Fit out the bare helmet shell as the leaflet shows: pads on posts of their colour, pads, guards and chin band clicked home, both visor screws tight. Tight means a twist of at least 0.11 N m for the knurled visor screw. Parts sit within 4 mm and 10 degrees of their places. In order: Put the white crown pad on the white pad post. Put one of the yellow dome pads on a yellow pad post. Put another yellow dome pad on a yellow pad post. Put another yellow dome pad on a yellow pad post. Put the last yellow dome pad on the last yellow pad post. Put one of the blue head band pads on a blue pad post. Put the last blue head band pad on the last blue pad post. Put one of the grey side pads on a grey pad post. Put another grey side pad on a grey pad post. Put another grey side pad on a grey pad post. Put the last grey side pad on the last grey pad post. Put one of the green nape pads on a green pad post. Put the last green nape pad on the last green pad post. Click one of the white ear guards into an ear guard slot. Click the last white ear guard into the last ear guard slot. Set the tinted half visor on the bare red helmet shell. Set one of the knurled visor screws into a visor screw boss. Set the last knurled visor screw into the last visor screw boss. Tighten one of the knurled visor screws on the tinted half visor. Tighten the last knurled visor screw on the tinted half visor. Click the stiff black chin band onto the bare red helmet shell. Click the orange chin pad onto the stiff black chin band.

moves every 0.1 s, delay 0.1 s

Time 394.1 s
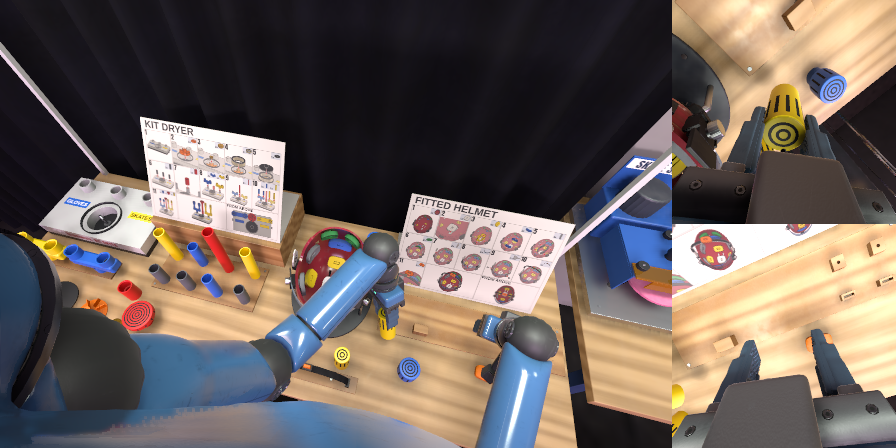C556 R590700306515594531590500457057e546653216 L530709316512595472540469414040e467650276 E514556

L495522488517521503500
L494521490514519503500
L495520492511516502500
L496519494507511501500
L497516496504506501500
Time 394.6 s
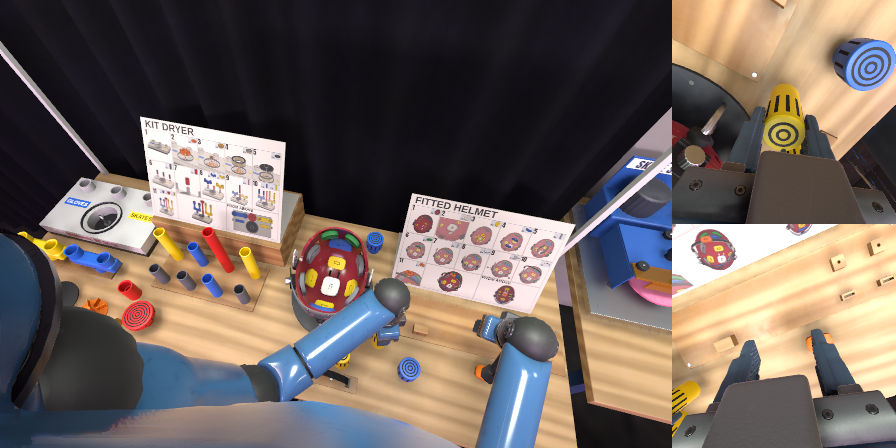C556 R590700306515594531590500457057e546653216 L527721310501600497507497400040e462653266 E514556

L498510498502503501500
hold
hold
hold
L500503499
L500507499
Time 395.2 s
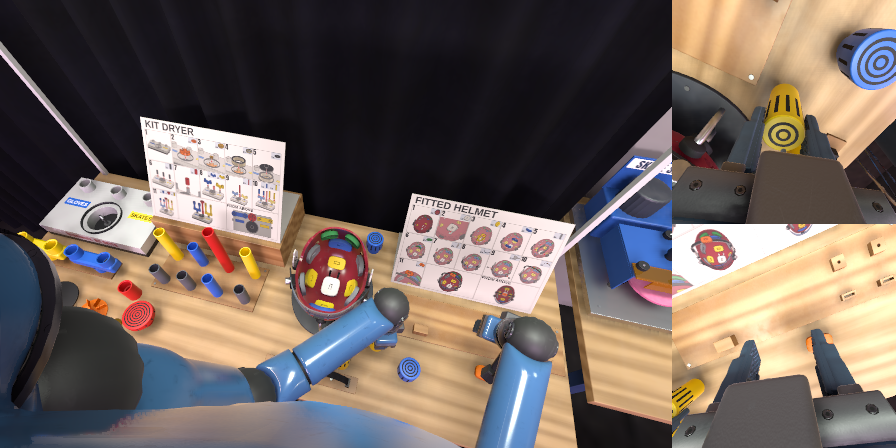C556 R590700306515594531590500457057e546653216 L527725309500600500503500400040e461653265 E514556

L500507500
R500499500 L500505500
L500503500
hold
hold
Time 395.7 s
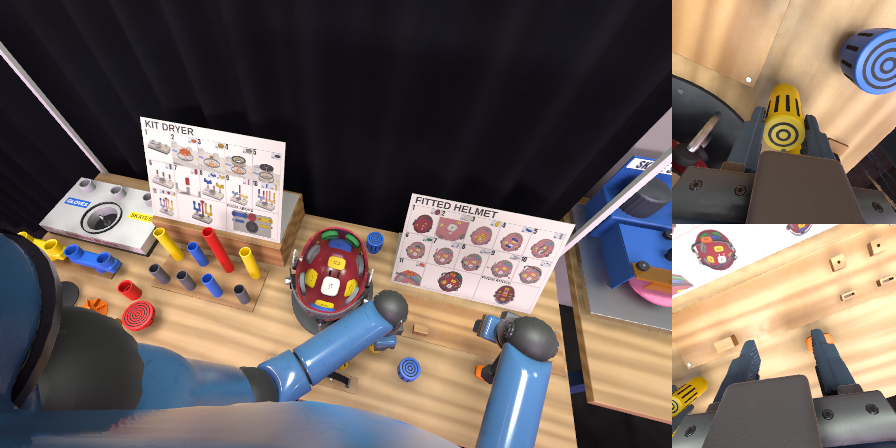C556 R590700306515594531590500457057e546653216 L527728309500600500503500400040e462653265 E514556

L500500500500500500519
hold
hold
hold
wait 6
L500498500
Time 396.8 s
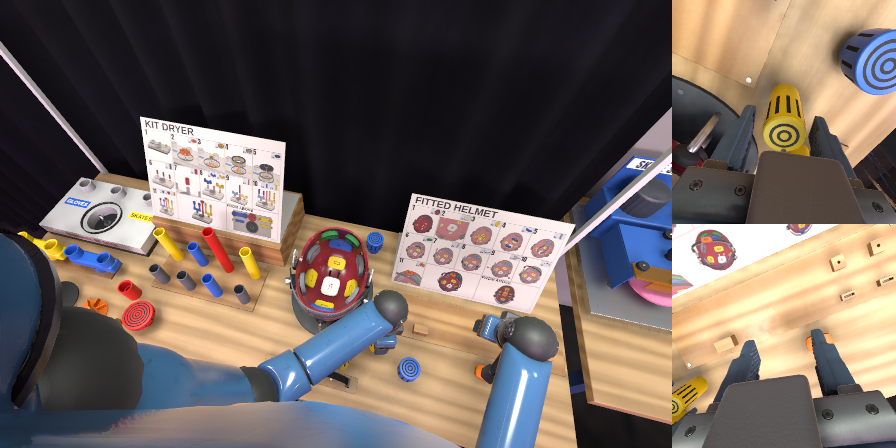C556 R590700306515594531590500457057e546653216 L527728309500600500503500400059e462653265 E514556

L500490500
L500481499
L500475499
L500475500
L500484500
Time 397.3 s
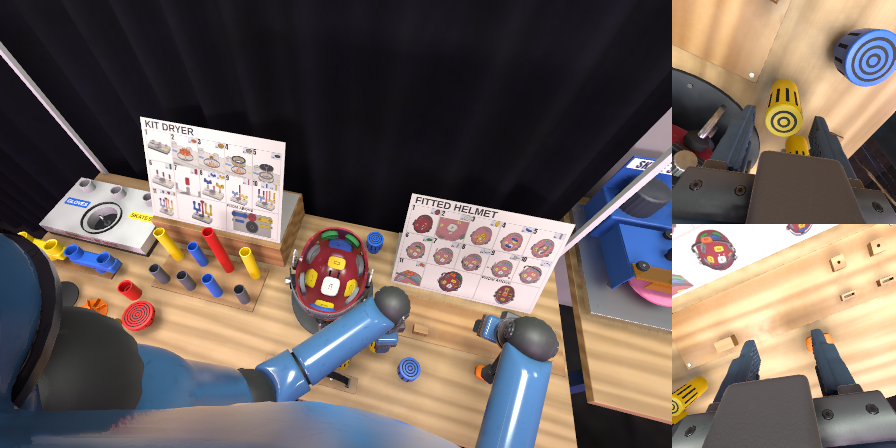C556 R590700306515594531590500457057e546653216 L527720309500600500503500400059e460653265 E514556

hold
hold
hold
L500488501501497499473
L498475501502494498500
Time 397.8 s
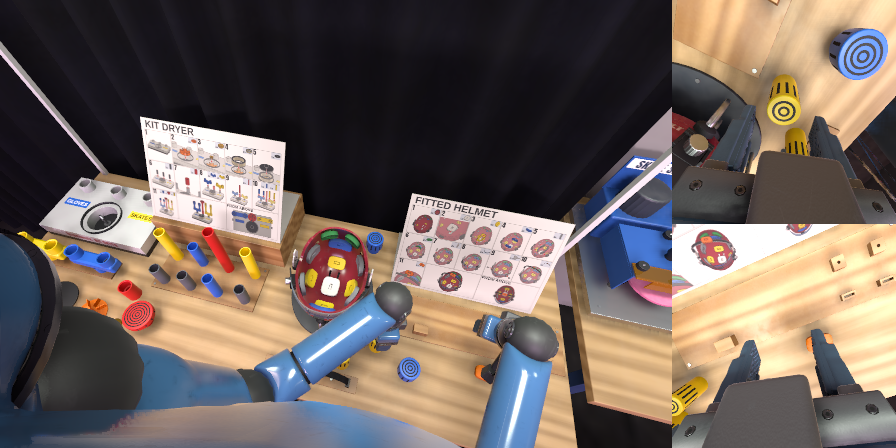C556 R590700306515594531590500457057e546653216 L527716309500600500503500400059e460653264 E514556

L493464503504487496500
L487456505507480494500
L479452511507474491500
L472452517507471490500
L465458524506469490500
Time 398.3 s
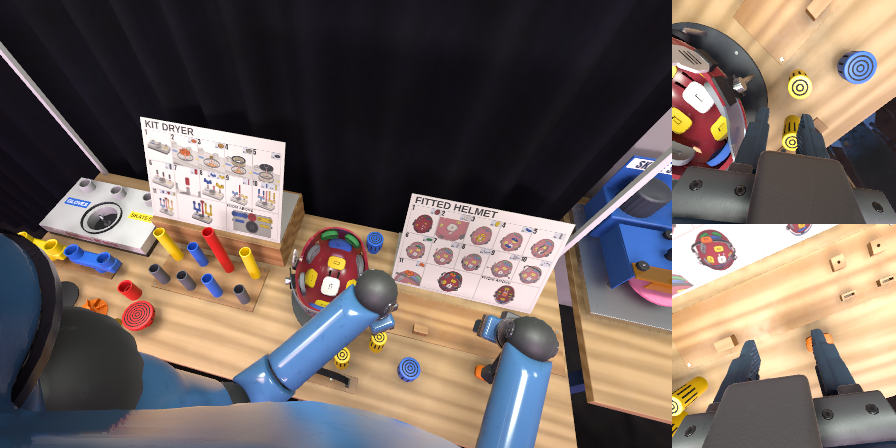C556 R590700306515594531590501457057e546653216 L519693313511599512538507408032e453654260 E514556

L460466529504469490500
L459476531503472491500
L461483529503476492500
L467485522502481494500
L473487515502484496500
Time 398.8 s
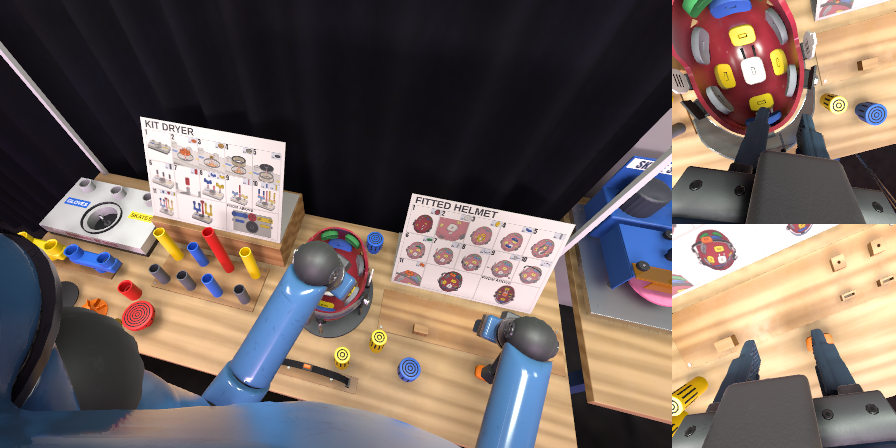C556 R590700306515594531590500457057e546653216 L499678328518595526579502439032e446654253 E514556

L485492508502491498500
hold
L500500500500499500500
L500500500
hold
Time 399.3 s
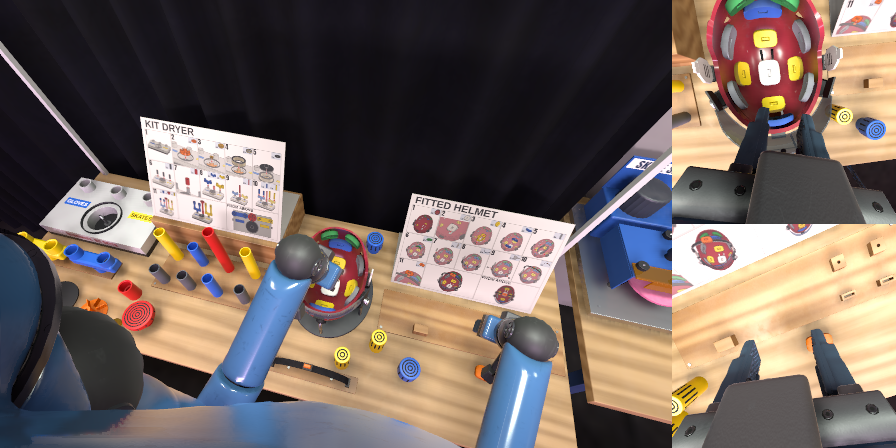C556 R590700306515594531590500457057e546653216 L493675331518594529586500449032e446654252 E514556

B499500500
B490501500
B476503501
B463504501
B460504501
B466504501
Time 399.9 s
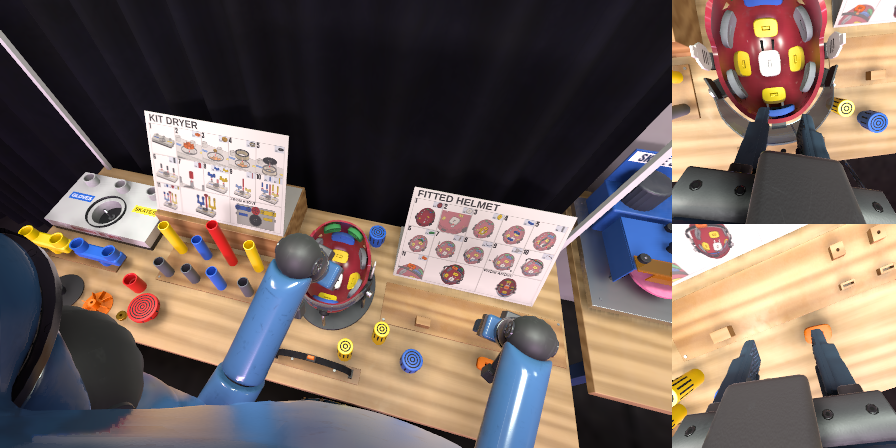C556 R589701304514594531590500457057e545653213 L493675330517594529586500449032e445654249 E514556

B482502501
hold
hold
hold
hold
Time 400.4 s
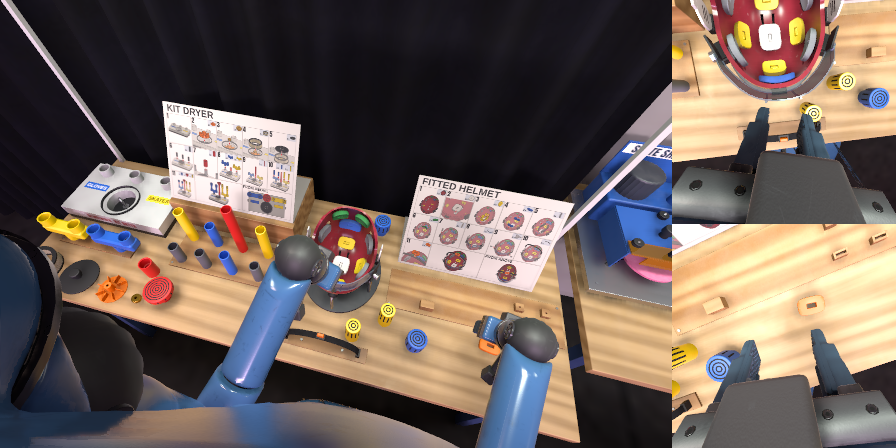C555 R590700306515594532590500457057e547653217 L493675331518594530586500449032e446654253 E514556

hold
hold
hold
hold
hold
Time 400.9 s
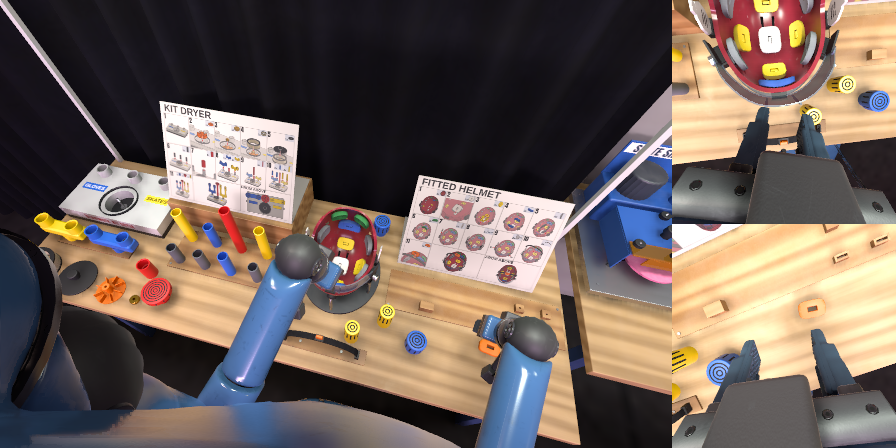C555 R590700307515594532590500457057e547653218 L494675332518594530586500449032e447654254 E514556

L501514496500496500500 B500500500
L498525483502491501500
L494534472506489502500
L492540467509488502500
L491544466505490500500
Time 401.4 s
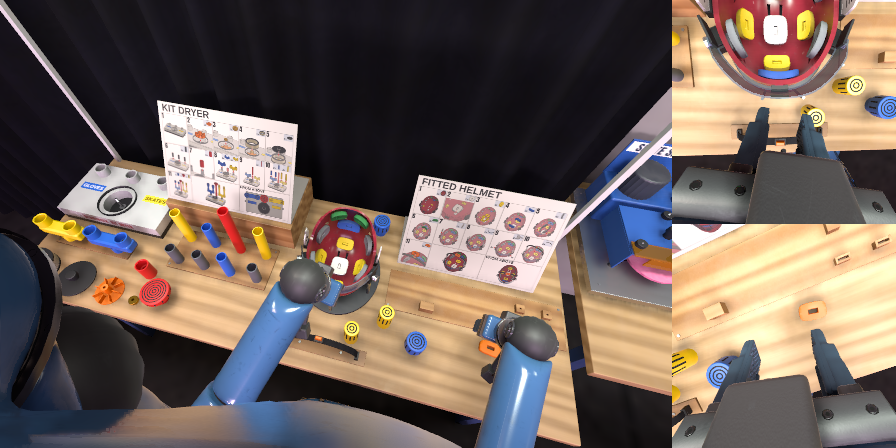C556 R590700305515594531590500457057e546653215 L492685324513593535591503459032e438653242 E514556

L491544470498493498500
L491541476495494498500
L492535480494494498500
L495527486495496498500
L497519492497498499500
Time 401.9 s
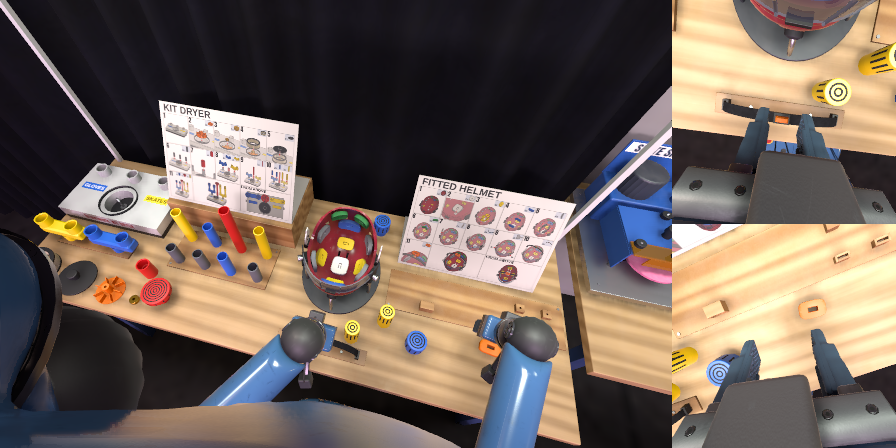C556 R590700306515594531590500457057e546653215 L487707309508593535596502473032e424648233 E514556

L498510496498499500500
hold
L500500500
hold
L500501500
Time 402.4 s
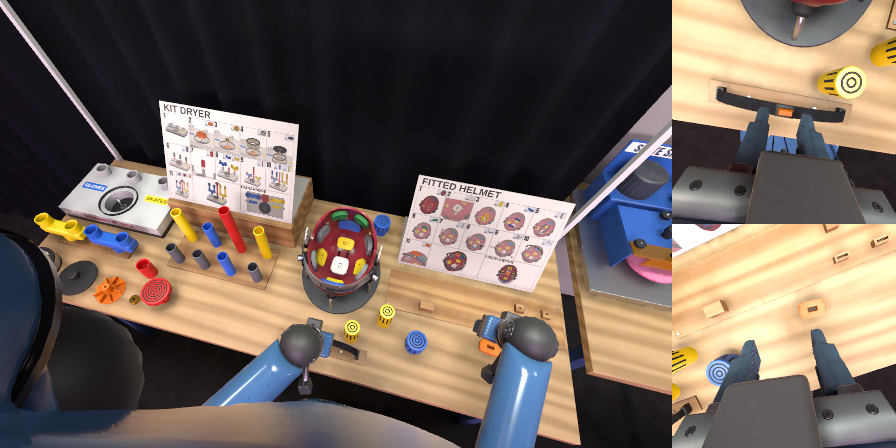C556 R590700306515594532590500457057e546653216 L487713307508594532597500475032e424648233 E514556

L501507501501500500500
L502514502
L502515503
L501511503
R500500500 L501506502
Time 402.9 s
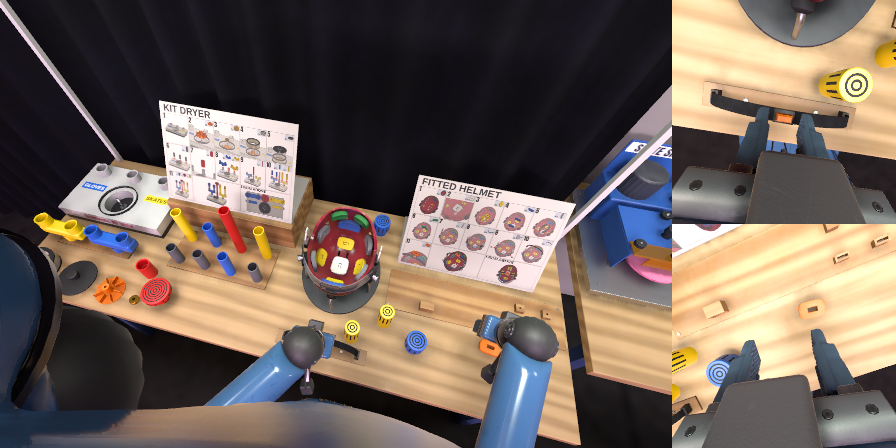C556 R590700306515594531590500457057e546653216 L487718308508594533597500475032e425648234 E514556

hold
hold
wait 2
L500500500500500500468
hold
hold
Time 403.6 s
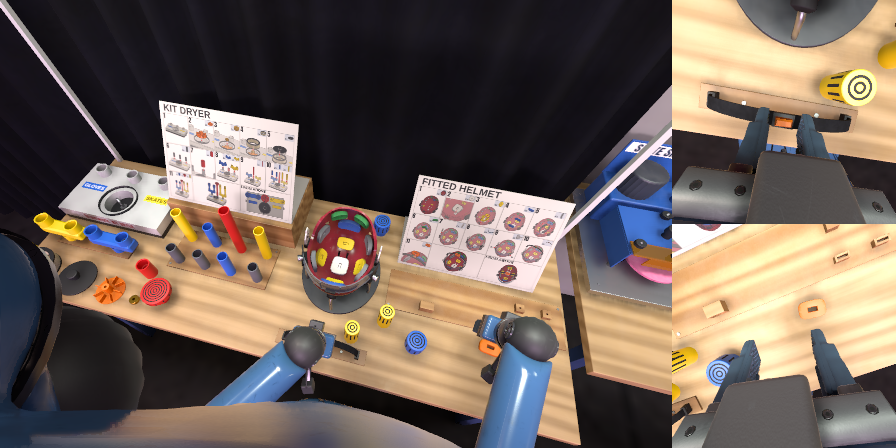C556 R590700306515594531590500457057e546653216 L487720308508594533597500475032e426649235 E514556

hold
hold
hold
L500498500
L500490500
L500480500
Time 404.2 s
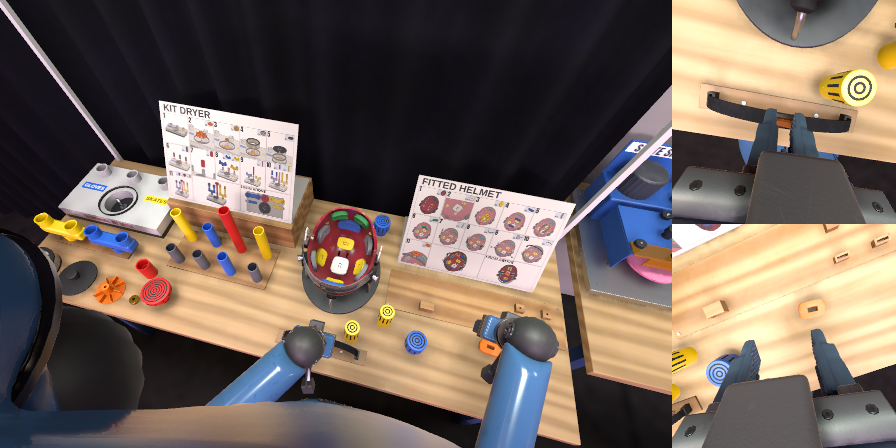C556 R590700306515594531590500457057e546653216 L488719308508594533597500475017e426649235 E514556

L501469502501498499500
L502460505502496499500
L505453510503495499500
L507449516504494499500
L509449521504494499500
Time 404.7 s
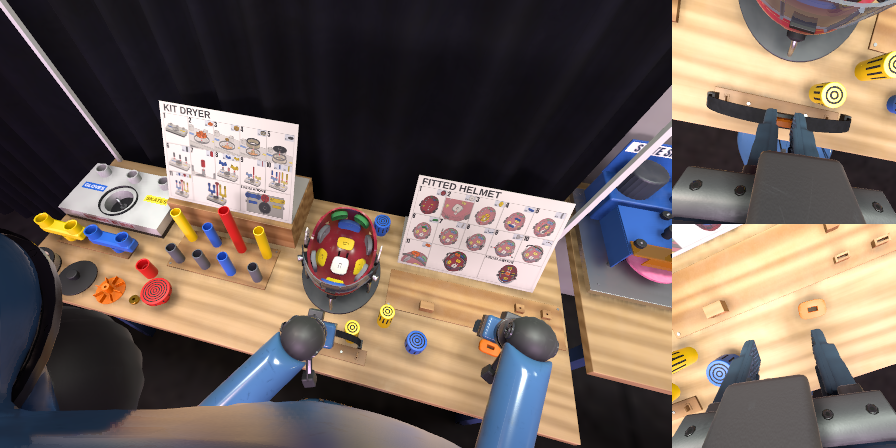C556 R590700306515594531590500457057e546653216 L489701311508593536598499480017e425649235 E514556

L511451526504494500500
L512454532504495500500
L513459536503496501500
L514465541
L515471545500500502500
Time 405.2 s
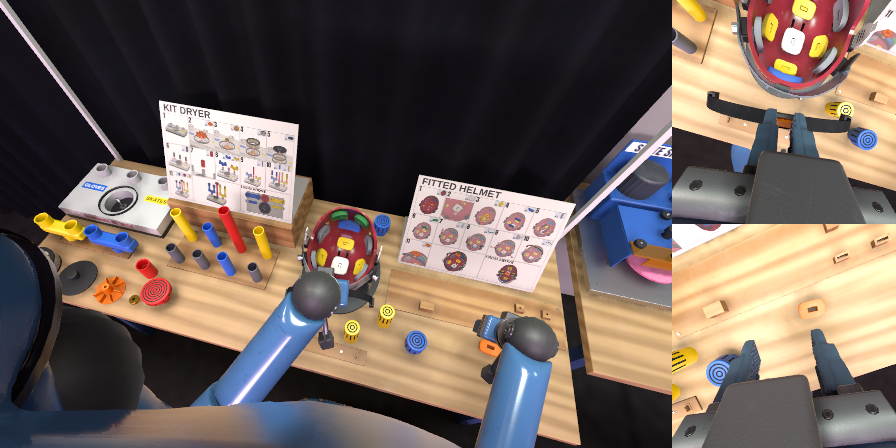C556 R590700306515594531590500457057e546653216 L495674326505590543599500490017e441654248 E514556

L515478548499502503500
L514483550497504504500
L511489549496505503500
L508495545495506503500
L505501537495506502500
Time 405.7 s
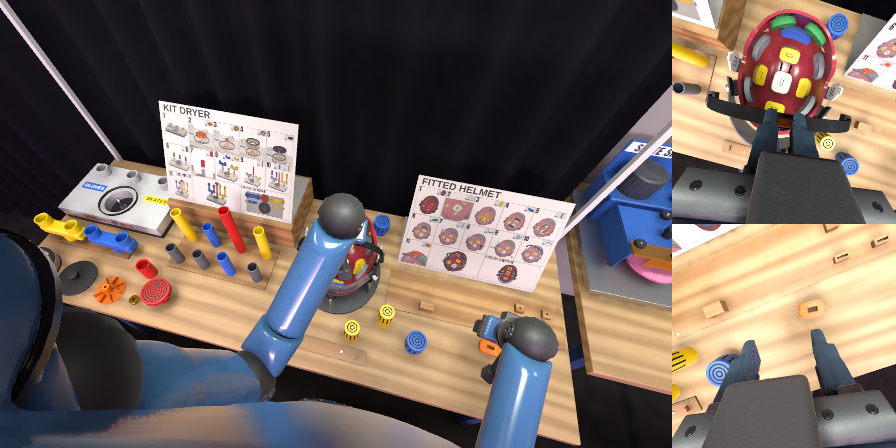C556 R590700306515594531590500457057e546653216 L502663353502592539599504485017e461652274 E514556

L504506530495505501500
L502510520496504501500
L501511511498503500500
L501507505
L500502501500500500500
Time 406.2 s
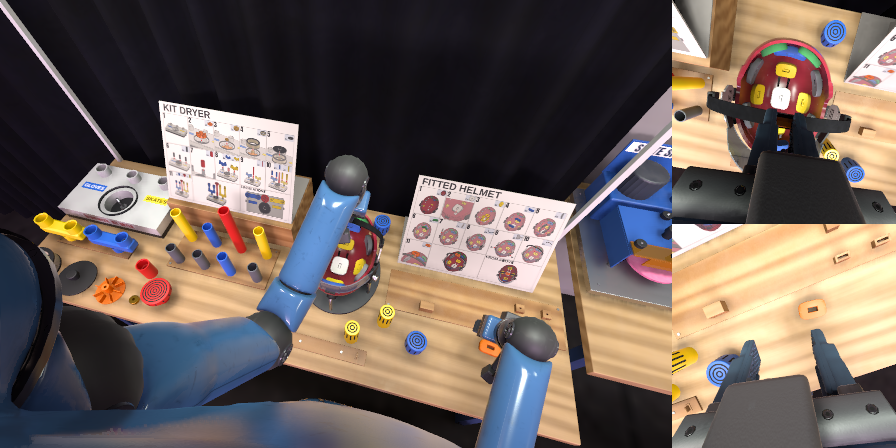C556 R590700306515594531590500457057e546653215 L504667367503595531597505475017e467647287 E514556

hold
hold
L502502499
L503504498
L502504499
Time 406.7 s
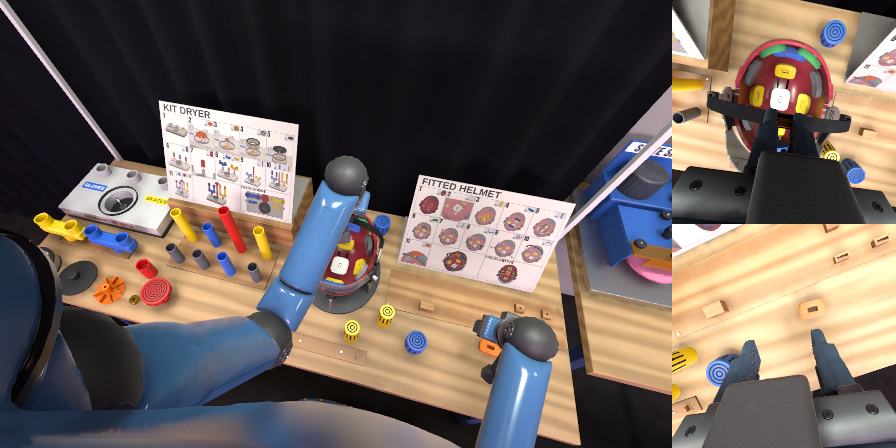C556 R590700306515594531590500457057e546653216 L505668368503595531597505475017e467647287 E514556

hold
hold
L499500499
hold
L500500500
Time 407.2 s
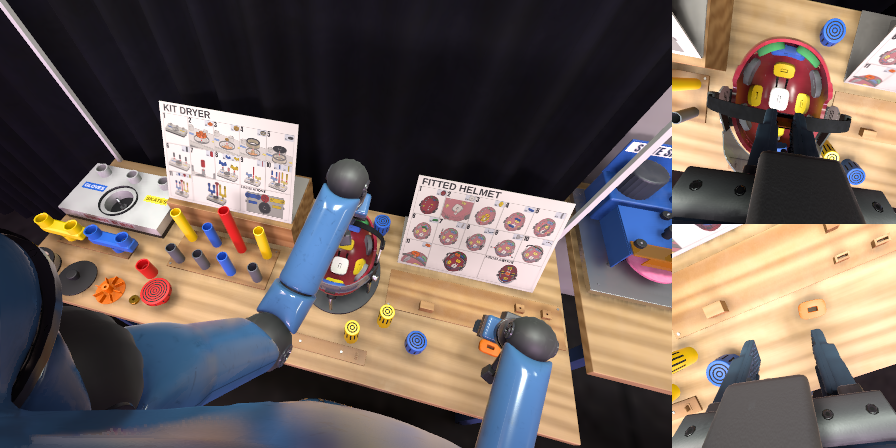C556 R590700306515594531590500457057e546653216 L505669367503595531597505475017e467647287 E514556

hold
L500500500
L500501500
L500503500
L500503500
L500503500
L500503500
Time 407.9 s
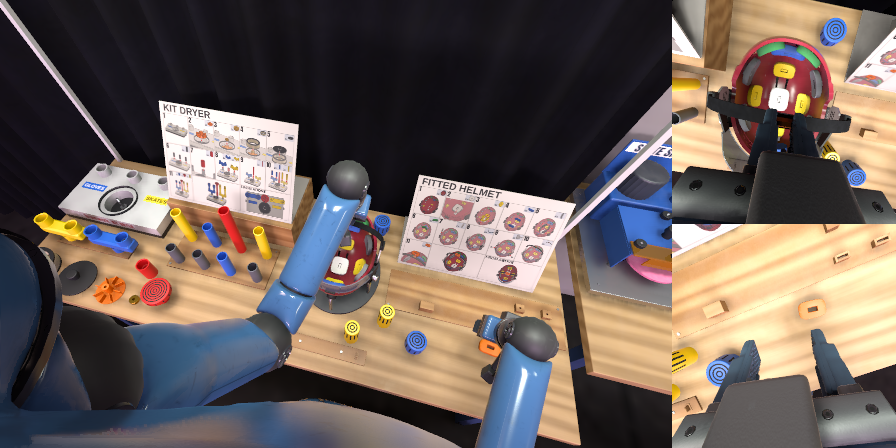C556 R590700306515594531590500457057e546653216 L505670368502595531597505475017e467647287 E514556

L500503500
L500503500
hold
hold
hold
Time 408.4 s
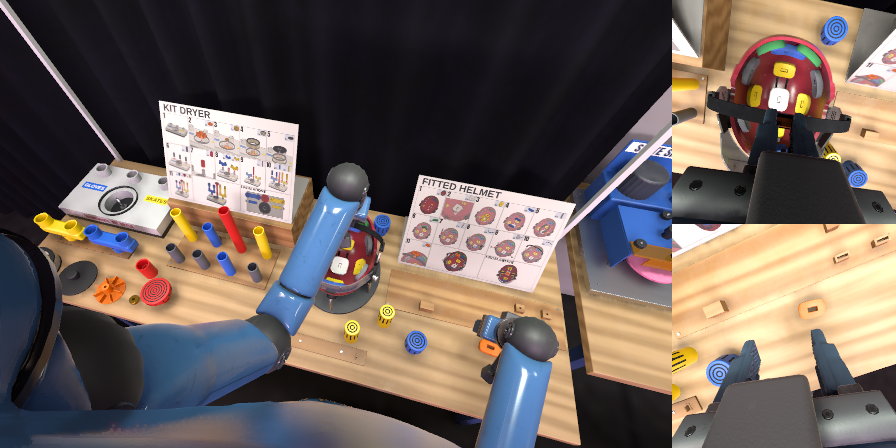C556 R590700306515594531590500457057e546653216 L505672367503595531597505475017e466648286 E514556

L500503500
L500507500
L500508500501500501500
L500510501
L499513501
L499515501
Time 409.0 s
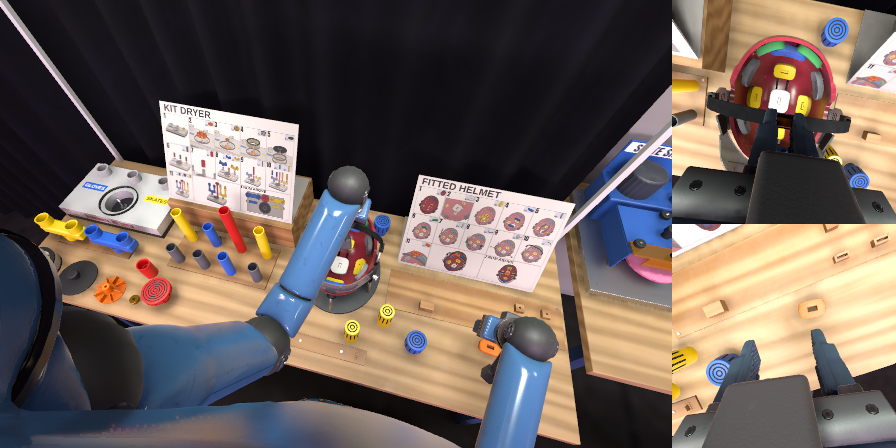C556 R590700306515594532590500457057e546653217 L505673368502595533597506475017e466648286 E514556

L499516501
L499515501
L499511500
L499506500
L500501499
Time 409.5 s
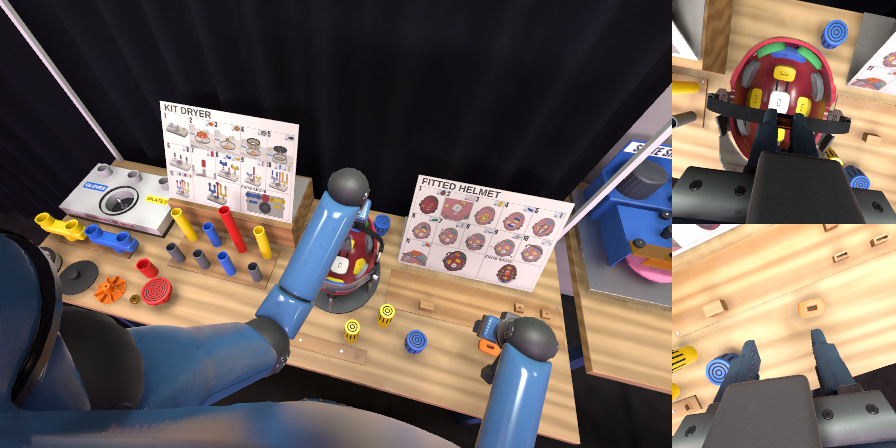C556 R590700306515594532590501457057e546653217 L505673369502594534597506475017e466648286 E514556

L500497499
L500496499
hold
hold
hold
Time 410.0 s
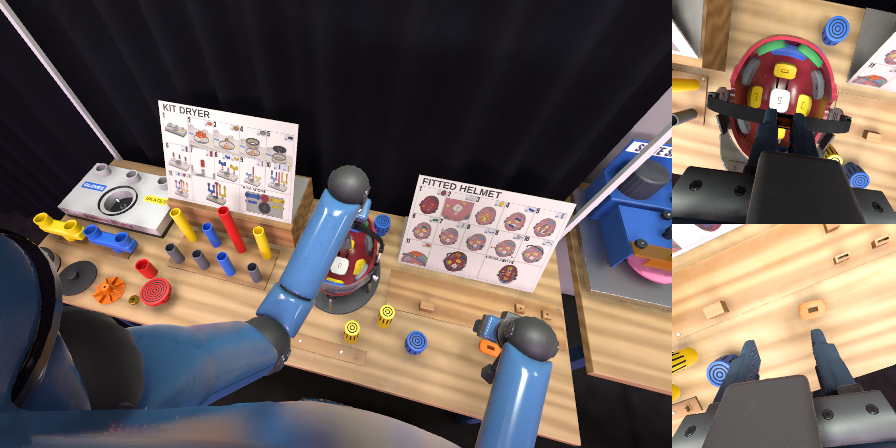C556 R590700305515594531590500457057e546653215 L505673367502595531597506475017e466648285 E514556

hold
hold
R500500500500500500512 L500498500500500500515
hold
L500498499
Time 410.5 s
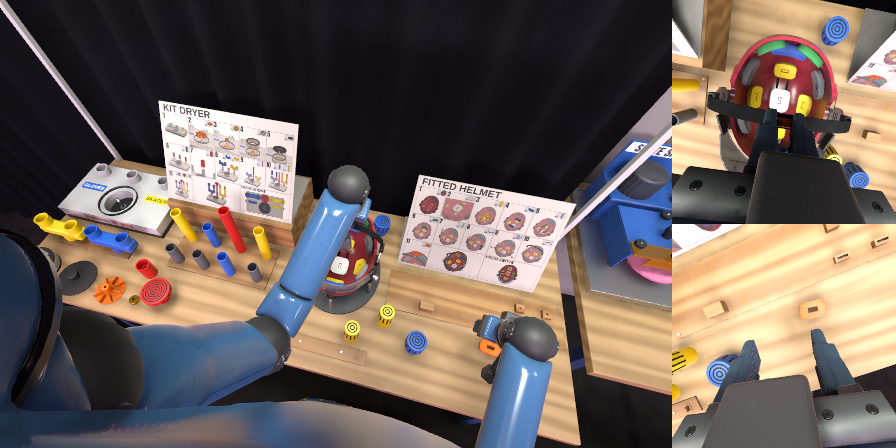C556 R590700306515594531590500457057e546653215 L505672367502595532597506475017e466648285 E514556

hold
hold
hold
R501502500 L500499500
R506511502498500500500 L499492497
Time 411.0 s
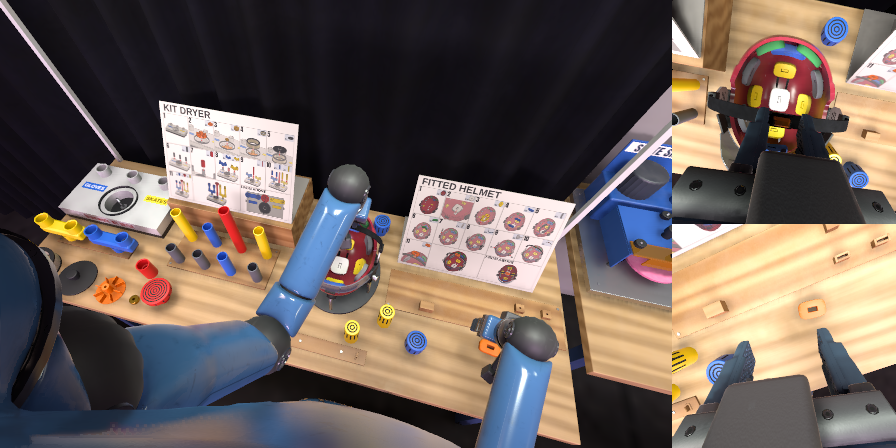C556 R590700306515594531590500457069e546653216 L505672367502595532597506475032e466648286 E514556

R512521504496499500500 L495485494
R517531504494498500500 L481489490498498502500
R520538503491496501500 L466499486497496503500
R522539503491496502500 L457508482497495503500
R521536503492497503500 L452514479498495503500
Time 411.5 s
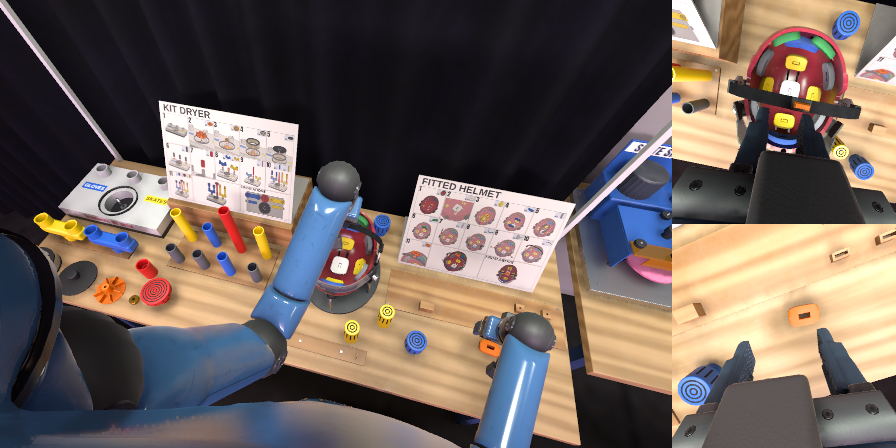C556 R597714307513597523592497460069e550654225 L497668363499596530597508478032e463649284 E514556

R517532502495499504500 L452517478500496501500
R513527501498500503500 L453519478502498500500
R508521500500501502500 L455522480504498498500
R505515500 L457524481505497496500
R502508500 L462522482504495495500
